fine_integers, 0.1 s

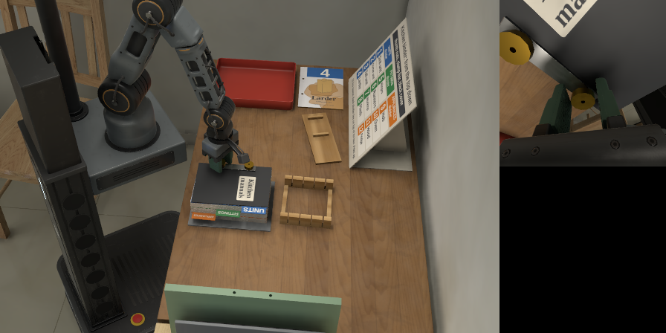R 247 -189 96, -1 1 -100, -92 -38 0, 34. Base. Camera -314 -1380 1464, 33 60 -73, 88 -48 0
24653,-18854,9620,-26097,17473,136,3360,0,0,0

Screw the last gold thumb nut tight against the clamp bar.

24641,-18853,9615,-27004,15940,28,0,15,-2,3
